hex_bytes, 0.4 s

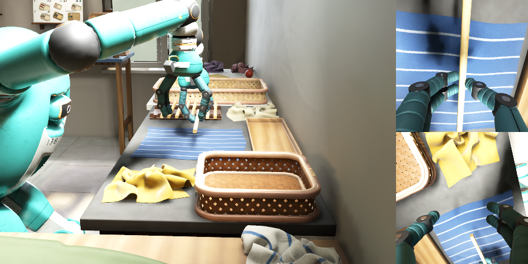R -32 253 1069, 0 100 0, -92 0 40, 75, tips 0 -45 146, 12 47 147, -12 47 147. L -3 324 1302, 9 100 0, 100 -9 -5, 7, tips 0 13 146, 12 -11 146, -12 -11 146. Base. Camera 391, 0 27 96, 100 0 0

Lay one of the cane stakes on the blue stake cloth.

82D6E98F87F68185C580F8008248008007B68008007B68006C68AC8AB800800800FFF800800800800800800800800800800800800
